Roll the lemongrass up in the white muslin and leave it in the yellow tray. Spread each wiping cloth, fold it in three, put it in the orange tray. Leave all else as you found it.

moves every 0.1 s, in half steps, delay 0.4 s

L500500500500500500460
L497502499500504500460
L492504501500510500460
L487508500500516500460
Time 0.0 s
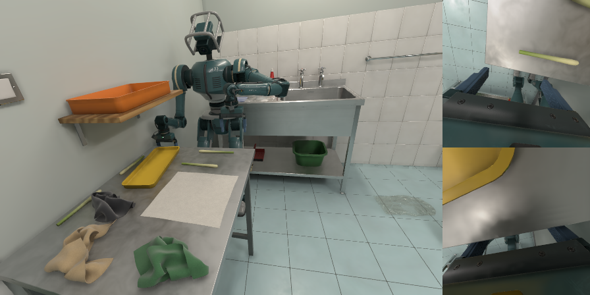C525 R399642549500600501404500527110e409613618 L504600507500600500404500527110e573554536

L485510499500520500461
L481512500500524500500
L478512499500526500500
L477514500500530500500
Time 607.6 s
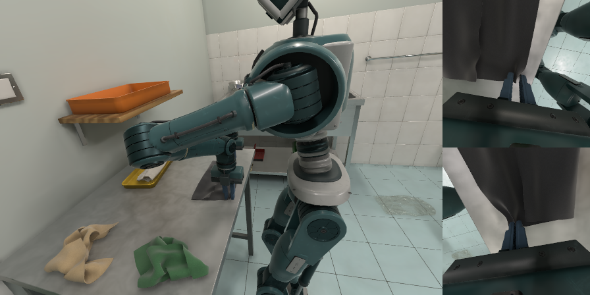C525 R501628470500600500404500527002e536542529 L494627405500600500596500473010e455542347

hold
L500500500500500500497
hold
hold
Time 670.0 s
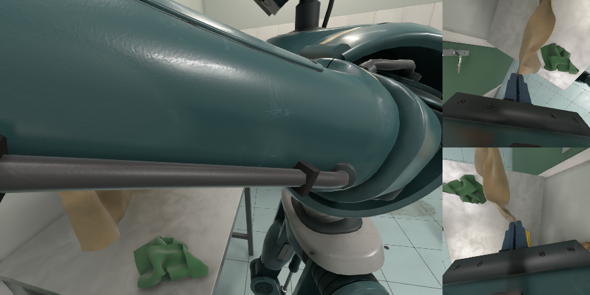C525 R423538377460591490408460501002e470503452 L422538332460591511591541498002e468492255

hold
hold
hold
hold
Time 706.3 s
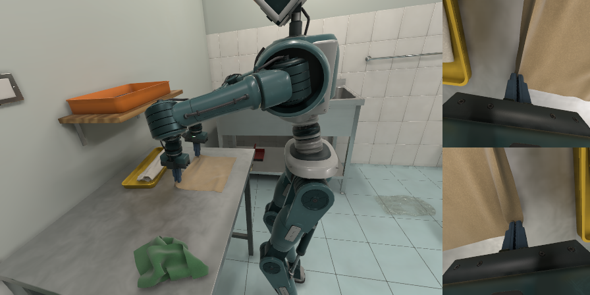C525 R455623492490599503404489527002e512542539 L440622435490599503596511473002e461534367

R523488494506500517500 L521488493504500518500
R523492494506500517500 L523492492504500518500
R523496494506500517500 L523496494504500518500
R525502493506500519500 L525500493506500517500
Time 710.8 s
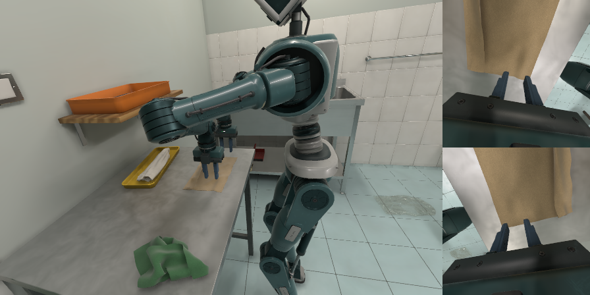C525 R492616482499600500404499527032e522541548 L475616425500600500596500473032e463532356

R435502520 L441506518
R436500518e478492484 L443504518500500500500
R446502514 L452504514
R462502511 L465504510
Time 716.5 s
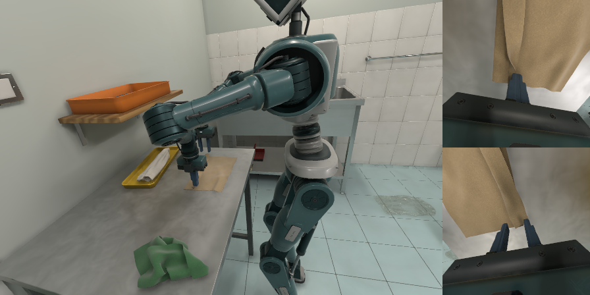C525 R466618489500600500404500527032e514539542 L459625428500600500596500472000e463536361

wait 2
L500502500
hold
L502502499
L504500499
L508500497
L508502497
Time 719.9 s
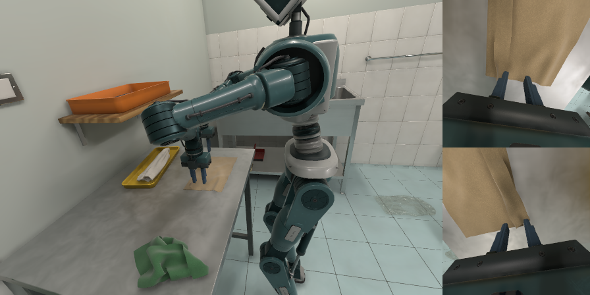C525 R466618489500600500404500527032e514539542 L463620427500600500596500473040e463533358

L473500507
L481500506
hold
hold
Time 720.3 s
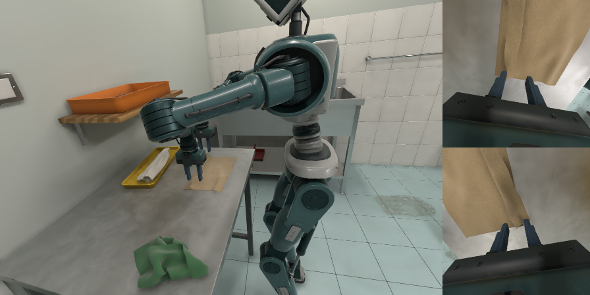C525 R466618489500600500404500527032e514539542 L458618428500600500596500473040e462533360

hold
hold
L500506500
L500514500
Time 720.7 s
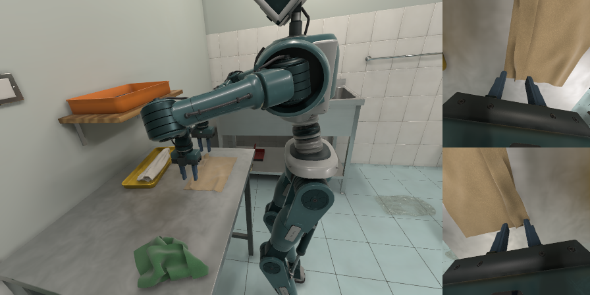C525 R466618489500600500404500527032e514539542 L454618429500600500596500473040e462533361

L500518500
L499520498
L499520498
L502522499e499502504
L502518499e499502504
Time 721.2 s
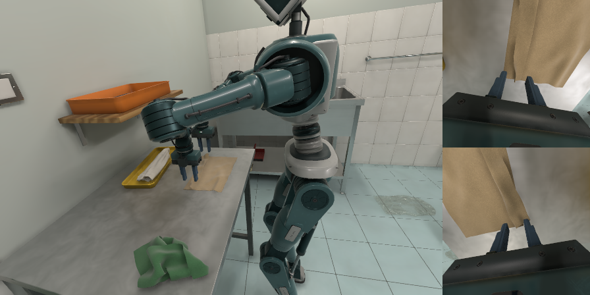C525 R466618489500600500404500527032e514539542 L454620429500600500596500473040e462534361

L500514500
hold
L500502500
hold
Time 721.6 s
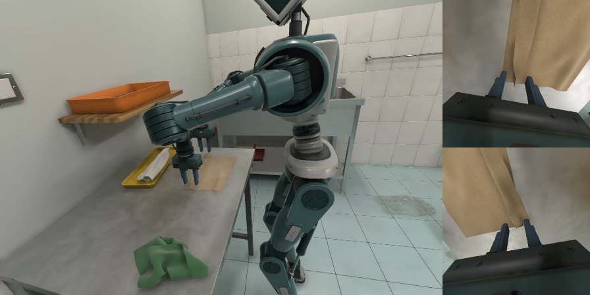C525 R466618489500600500404500527032e514540542 L455625429500600500596500473040e462536362

hold
L500500500500500500492
L502500499
L504500499
L504500499500500500492
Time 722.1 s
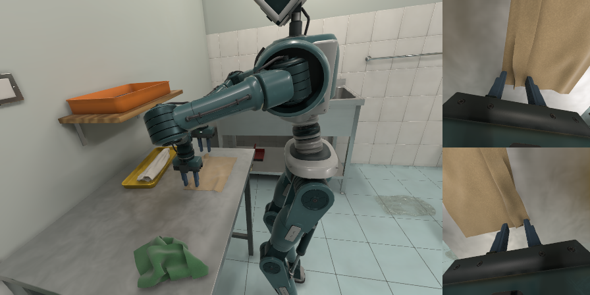C525 R466618489500600500404500527032e514540542 L455626429500600500596500473040e462536362

L504498499
L504498499500502500492
hold
L502500499500500500493
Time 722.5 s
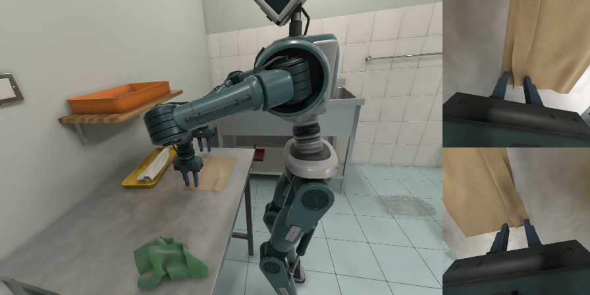C525 R466618489500600500404500527032e514540542 L455626429500600500596500473024e463536362

hold
L500500500500500500497
hold
L500502500500500500497
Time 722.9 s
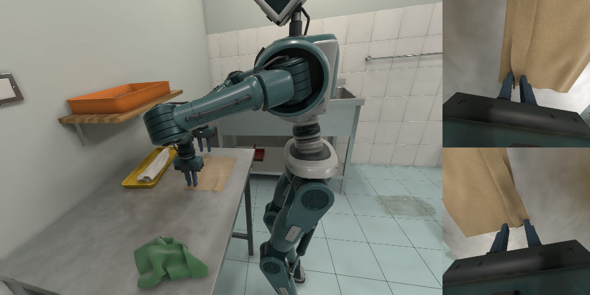C525 R466618489500600500404500527032e514540542 L456626429500600500596500472008e463536362

hold
hold
hold
L497496499502500506500
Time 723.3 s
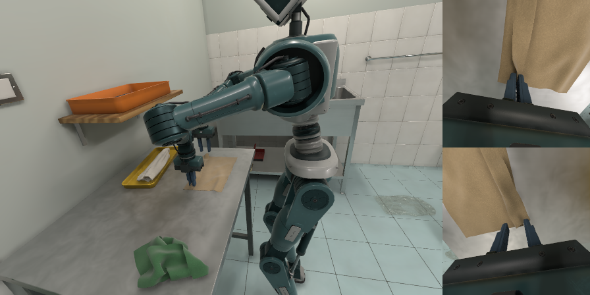C525 R467617489500600500404500527032e514540542 L456625429500600500596500472003e463536362

L497488499504500511500
L496482499504498518500
L496478499505498520500
L499478498505500521500
L503480497505500521500
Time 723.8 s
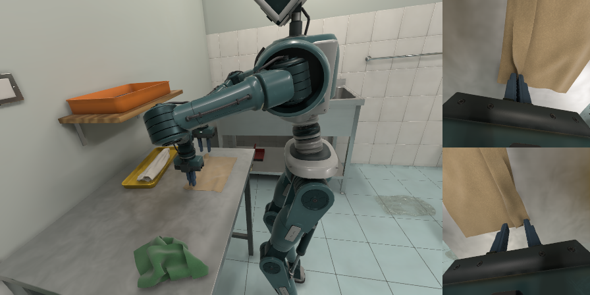C525 R466618489500600500404500527032e514540542 L456624429497600501596503472002e463535360

L507484496508500523500
L507484496507500521500
L505488496504500518500
L503492497503500514500
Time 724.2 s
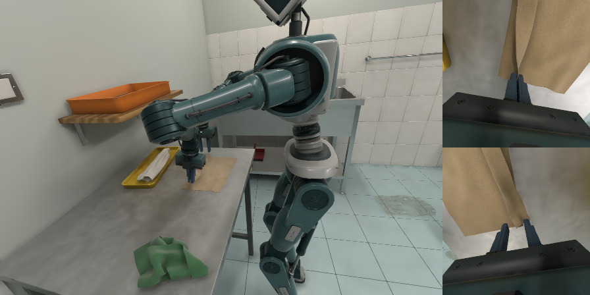C525 R466618489500600500404500527032e514540542 L455620428483598505595518473002e463533358

L502496499
hold
hold
hold
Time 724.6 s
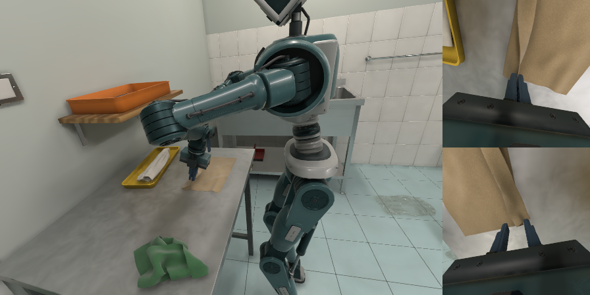C525 R466617489500600500404500527032e514540542 L456617428469595508591532475002e464533355

R496496482494500502500
R490490463489500504500
R484486448482500504500
R481484439479500505500
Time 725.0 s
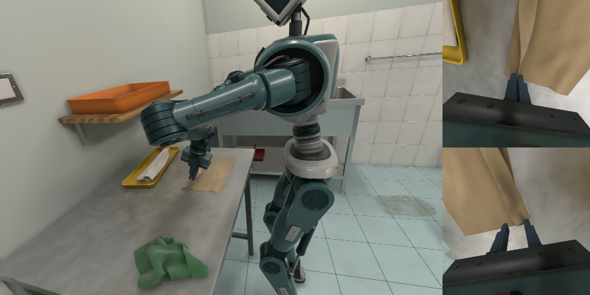C525 R466618489500600500404500527032e514540542 L457617428467594509591534475002e464533355

R481488437475500508500
R481490439475500508500
R482496443475500508500
R484498446477500508500e497514491
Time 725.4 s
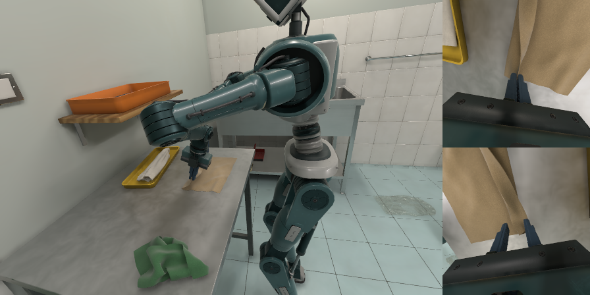C525 R464615479497599489404501527032e513541540 L457617428467594509591534475002e464533355

R487500456479500507500e497512492
R491500467485498505500
R494500483
R496498495496500501500
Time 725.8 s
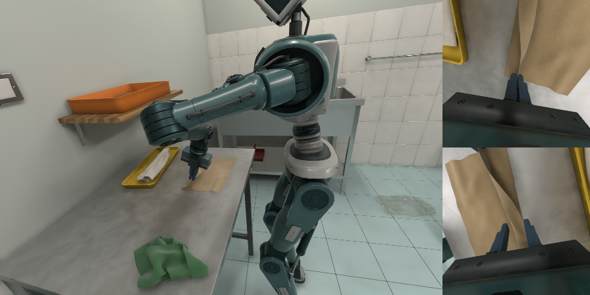C525 R460614466492595471404500527032e512545538 L457617428467594509591534475002e464533355

R500500500
hold
hold
hold
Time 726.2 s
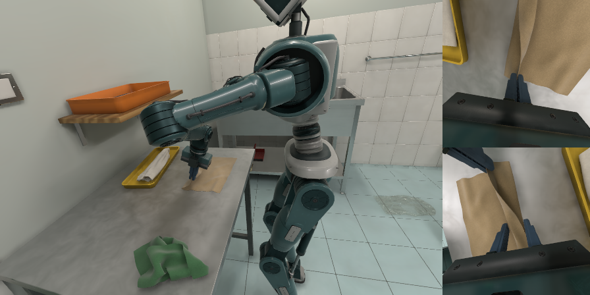C525 R459614461490593464404500527032e512546537 L457617428467594509591534475002e464533355

hold
R500502500
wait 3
R502504480498500501508
R501510460496500501500
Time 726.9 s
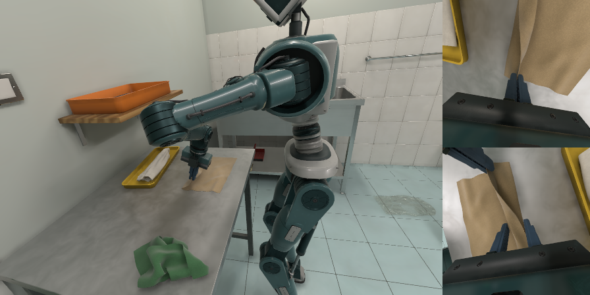C525 R459614462490593464404500527032e512547538 L457617428467594509591534475002e464533355

R502514444494500500500
R500516439492500503500
R500526443492502503500
R500538456
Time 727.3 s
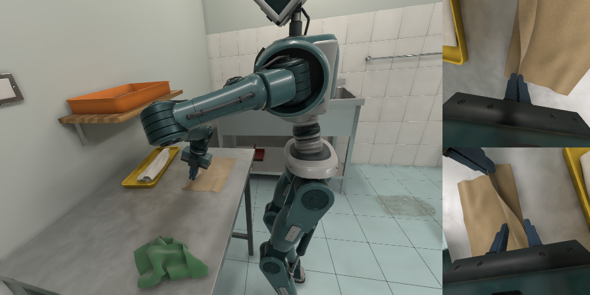C525 R459615457490592463404500527040e511548535 L457617428467594509591534475002e464533355

R500542475498500501500
R498538488
R499522496
R499508498
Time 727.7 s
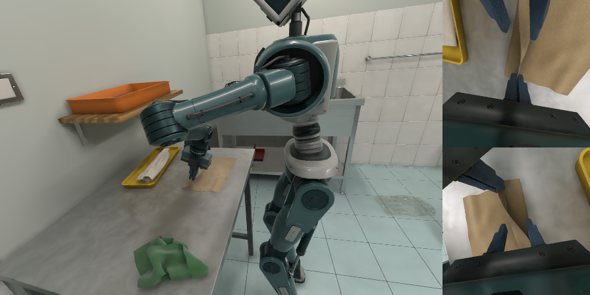C525 R459621446489590459404500527040e509553528 L457617428467594509591534475002e464533355

hold
hold
hold
hold
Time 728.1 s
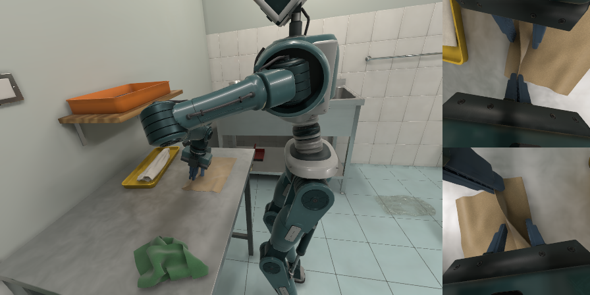C525 R459626444488590458404500527040e509556526 L457617428467594509591534475002e464533355

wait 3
R503500501502500499500
R504500501506500498500
R506500500508500497500
R509500501509500497500
R511500502511500496500
R510500505514500497500
R507502508516500497500
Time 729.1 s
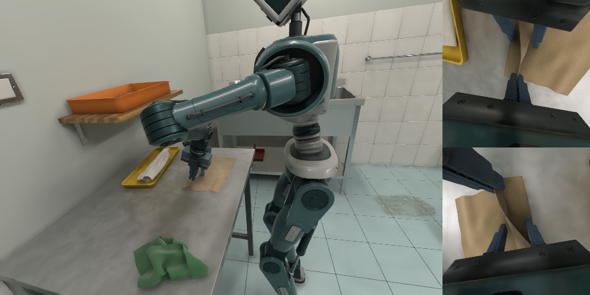C525 R460626444489591460404500527040e508556525 L457617428467594509591534475002e464533355

R506502511515500495500e485484486
R506502511515500495500
R506500511515500495500
R506500511515500495500
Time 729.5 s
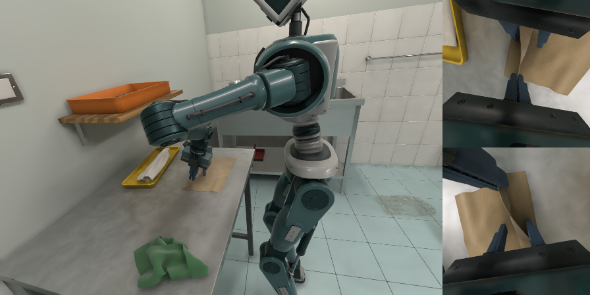C525 R462626445491595469404499527040e506554524 L457617428467594509591534475002e464533355

R506500513515500495500
R506500513515500495500
R505500513515500495500
R505500515515500495500
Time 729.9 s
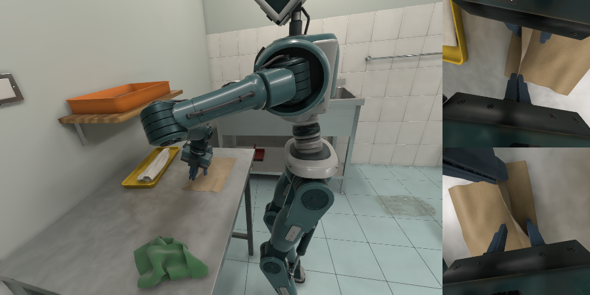C525 R463626448494598480404500527040e503551521 L457617428467594509591534475002e464533355

R507502521515500495500
R509502526515500495500
R511502532515500495500
R512500534516500497500
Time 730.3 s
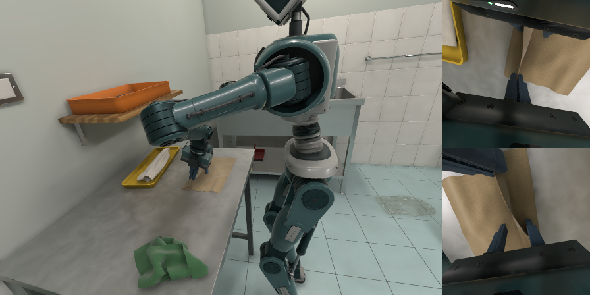C525 R464626450497600491404500527040e501549518 L457617428467594509591534475002e464533355

R512500534516500497500
R508500531511500496500
R507500527509500497500
R507502521508500497500
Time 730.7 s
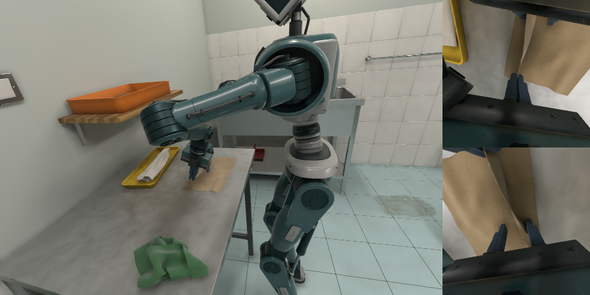C525 R466626457501600502404500527040e500548518 L457617428467594509591534475002e464533355

R505502515508500497500
hold
hold
hold
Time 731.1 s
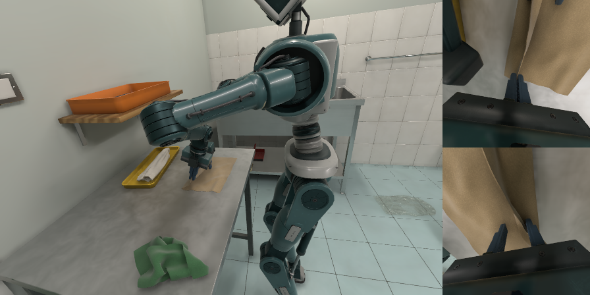C525 R468626463503599511404500527040e501547520 L457617428467594509591534475002e464533355

hold
hold
hold
R502498506
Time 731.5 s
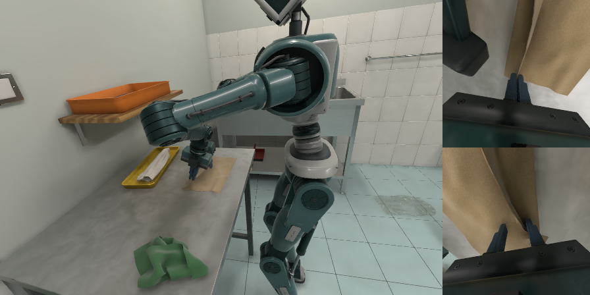C525 R468626464504599513404500527040e500547519 L457617428467594509591534475002e464533355

R505498509502500499500
R507498514504500499500e498488507
R508500516504500499500e498488507
R508498518506500498500e503494509
R511498520506500498500
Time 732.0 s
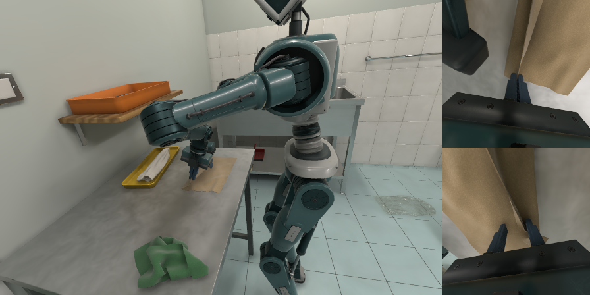C525 R468626465504599514404500527040e501546520 L457617428467594509591534475002e464533355

R512498521506500498500
R512500521
R509498520504500499500
R510498522
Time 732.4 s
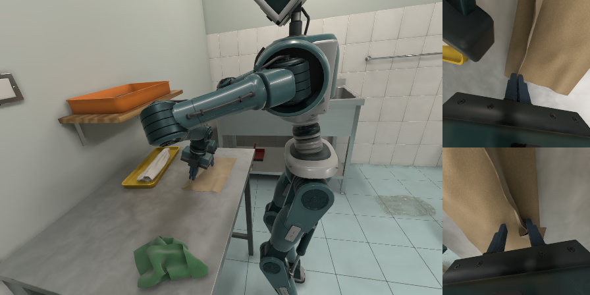C525 R470626469505598517404500527040e501545522 L457617428467594509591534475002e464533355

R508498523
R507500521
R507500521
R507500521
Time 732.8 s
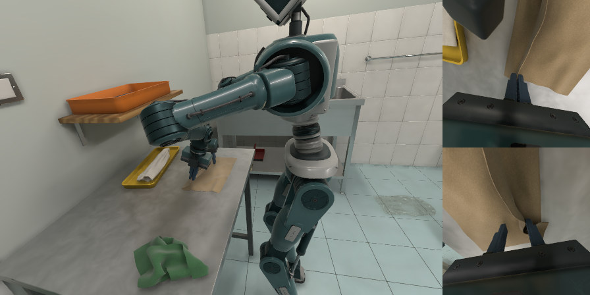C525 R472625474506598520404500527040e502544525 L457617428467594509591534475002e464533355

R506498519
R506498517
R505500513
R503500509
